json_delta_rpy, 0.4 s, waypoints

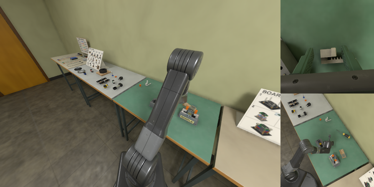R 585 -237 30, 49 18 -86, 34 -94 0, 54. Base. Camera -82 -1 618, 79 1 -61, 1 -100 0

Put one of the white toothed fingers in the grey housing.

{"arm": {"position": {"x": -0.1, "y": -0.7, "z": 0.1}, "rotation": {"roll": 0.1, "pitch": 0.0, "yaw": -0.2}, "grip": 0.00}, "base": {"forward": -0.1, "left": 0.0, "turn_left": 0.0}}
